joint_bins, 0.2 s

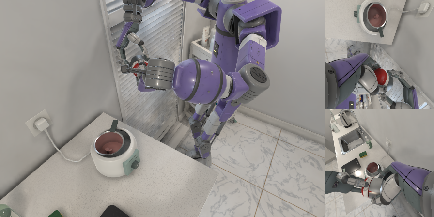R joints 116 -8 -93 56 -71 64 -97, 466 250 1264, -39 58 -71, 88 2 -47, 54, tips 15 11 124, 21 80 125, 4 82 125, -12 74 122. L joints 80 64 -50 72 127 -96 104, 464 289 1265, 3 -100 0, -8 -1 100, 53, tips 15 -19 124, 21 -87 128, 4 -88 125, -12 -85 122. Torso joints 537. Camera 522 907 1675, -15 -70 -70, -98 22 0

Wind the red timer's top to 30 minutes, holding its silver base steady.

127 128 128 128 128 128 128 106 128 128 128 128 128 128 128 128 128 128 128 128 124 135 126 137 131 142 116 103 128 128 128 128 128 128 128 128 128 128 128 128 128
